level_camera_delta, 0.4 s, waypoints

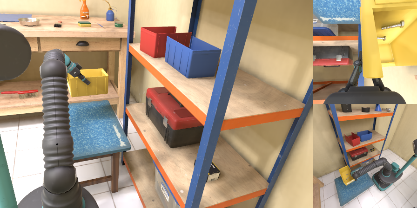R -358 619 1356, 61 73 30, -44 0 90, 3. Camera 1324, 5 47 88, 99 -11 0

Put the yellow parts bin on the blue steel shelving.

R562398420501500500497
